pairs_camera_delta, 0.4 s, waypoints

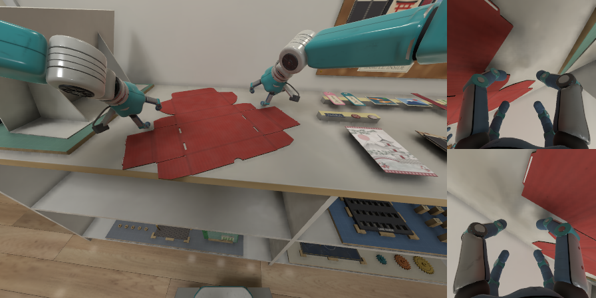R 152 -217 568, -13 6 99, -99 -6 -13, 66, tips 0 -40 123, 40 0 123, 0 40 123, -41 0 123. L -242 -116 453, -5 5 100, -97 24 -6, 66, tips 0 40 123, 40 0 123, 0 -40 123, -40 0 123. Base. Head 0 42. Camera 1064, 0 -74 -67

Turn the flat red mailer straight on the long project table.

R: position x=+0 y=+9 z=+8 grip=+1 thumb thumb_x=+0 thumb_y=+0 thumb_z=+0 index index_x=+0 index_y=+0 index_z=+0 middle middle_x=+0 middle_y=+0 middle_z=+0 ring ring_x=+0 ring_y=+0 ring_z=+0 | L: position x=+1 y=+12 z=+11 grip=+1 thumb thumb_x=+0 thumb_y=+0 thumb_z=+0 index index_x=+0 index_y=+0 index_z=+0 middle middle_x=+0 middle_y=+0 middle_z=+0 ring ring_x=+0 ring_y=+0 ring_z=+0 | base forward=+0 left=+0 turn_left=+0.0
